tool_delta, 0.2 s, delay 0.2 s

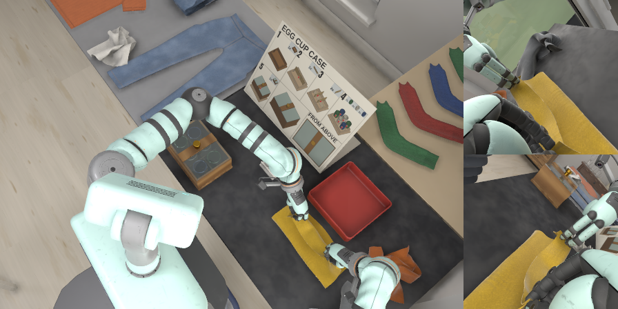R 280 1144 218, -1 100 0, -57 0 82, 0, tips 15 39 101, 18 48 105, 5 44 103. L 183 1147 356, -1 100 0, -57 0 82, 0, tips 13 -36 102, 18 -49 104, 4 -48 104. Base. Camera 1228, 0 90 43, 100 0 0

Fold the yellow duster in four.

R476500522500499500500t503525485i499478488m500492496 L475500523500499500500t501490496i500508497m500502499
